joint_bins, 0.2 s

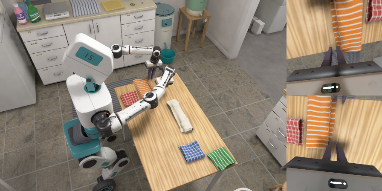R joints 96 -4 -100 38 115 -88 -42, 560 29 826, -14 19 -97, 98 -12 -17, 18. L joints 98 20 -102 49 105 -97 -68, 576 205 827, -17 2 -99, -98 11 17, 18. Torso joints 227. Base. Camera -67 -938 2077, 30 59 -75, 89 -45 1

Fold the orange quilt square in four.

135 142 126 155 124 133 146 44 130 138 130 140 129 132 140 44 128 128 128 128
